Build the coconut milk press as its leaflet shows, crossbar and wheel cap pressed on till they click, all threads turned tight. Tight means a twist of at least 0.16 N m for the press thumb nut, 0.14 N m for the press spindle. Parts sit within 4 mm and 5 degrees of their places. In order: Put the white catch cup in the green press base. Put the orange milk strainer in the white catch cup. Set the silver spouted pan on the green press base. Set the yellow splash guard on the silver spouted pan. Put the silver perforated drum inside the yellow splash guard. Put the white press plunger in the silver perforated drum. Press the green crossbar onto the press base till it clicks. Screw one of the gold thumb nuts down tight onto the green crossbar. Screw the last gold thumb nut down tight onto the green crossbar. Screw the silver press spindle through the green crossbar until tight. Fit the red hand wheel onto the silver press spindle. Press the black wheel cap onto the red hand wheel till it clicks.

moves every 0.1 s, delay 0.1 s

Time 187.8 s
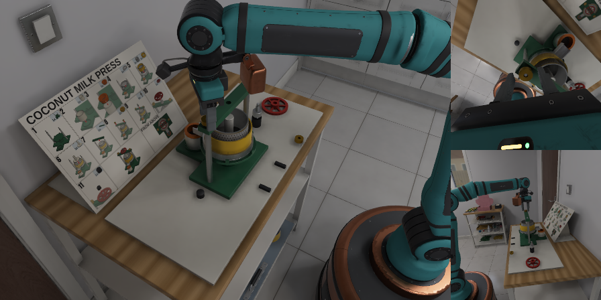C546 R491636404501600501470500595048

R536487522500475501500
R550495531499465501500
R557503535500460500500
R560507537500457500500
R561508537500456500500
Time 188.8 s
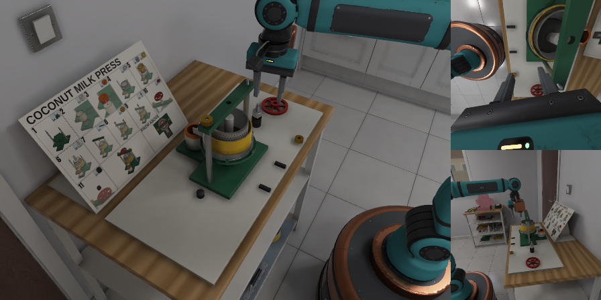C546 R530638429500600500404500526048

R560511536501455500500
R557515534501455500500
R549523530501454499500
R541533525501453499500
R531544518500453499500
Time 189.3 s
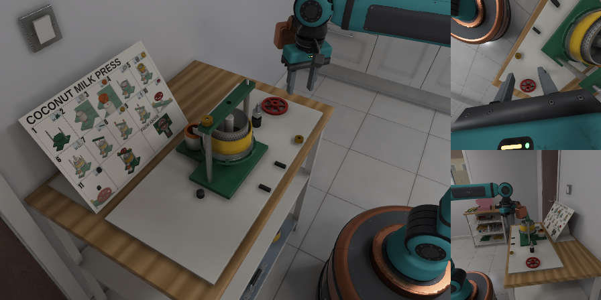C546 R552644442500600500406500465048

R521554512500454500500
R512561506500454500500
R506566503500455500500
R502567501501456500500
R501565500500459501500
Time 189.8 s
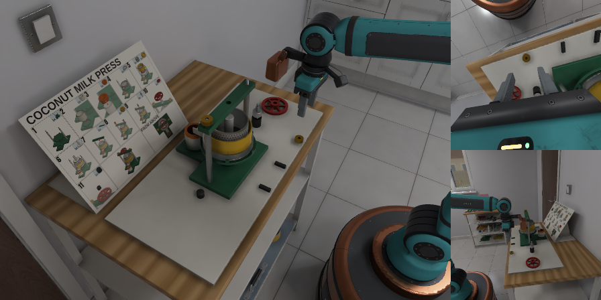C546 R559667446500600500446500416048

R501556499500464501500
R501544499500472501500
R501528499500481500500
R501515499
hold
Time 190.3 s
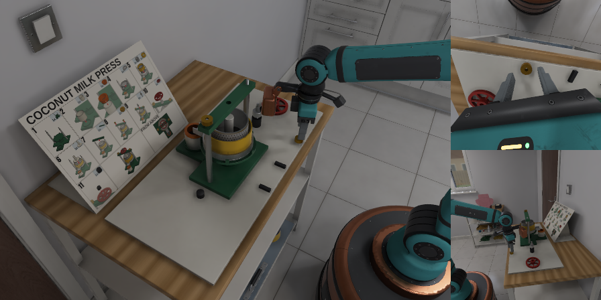C546 R559686446500600500485500401048

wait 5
R500499500
hold
hold
R500506499
R499513499
